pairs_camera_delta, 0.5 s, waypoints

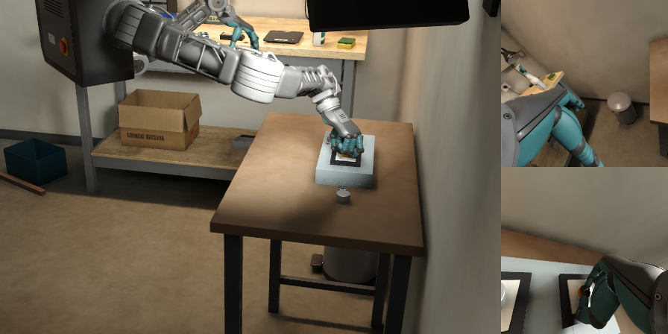R 261 -26 1679, -1 91 42, 67 32 -67, 9, tips 17 30 106, 18 63 108, 7 44 63, -10 43 56. L -26 -415 2189, -1 91 42, -82 23 -52, 96, tips 15 12 123, 21 -106 124, 4 -106 125, -13 -107 122. Base. Camera 740, 1 -91 -42

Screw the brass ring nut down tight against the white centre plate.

R: position x=-1 y=+0 z=+2 rotation rx=-0.6 ry=+18.5 rz=+8.5 grip=-9 thumb thumb_x=+1 thumb_y=+5 thumb_z=-2 index index_x=+2 index_y=-8 index_z=-3 middle middle_x=+0 middle_y=+0 middle_z=+0 ring ring_x=+0 ring_y=+0 ring_z=+0 | L: position x=+0 y=+0 z=+0 | base forward=+0 left=+0 turn_left=+0.0
